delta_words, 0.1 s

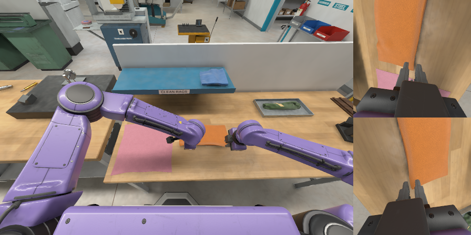R 269 567 273, 1 96 27, 2 -27 96, 16. L 59 566 278, 1 96 28, -2 28 -96, 19. Base. Head 0 52. Camera 634, 0 79 62, 100 0 0

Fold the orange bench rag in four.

R left 6 up 4 away 5 tipnear 1 cw 6 tipleft 1 open 20 L left 22 up 4 tipnear 1 open 15 B500500500
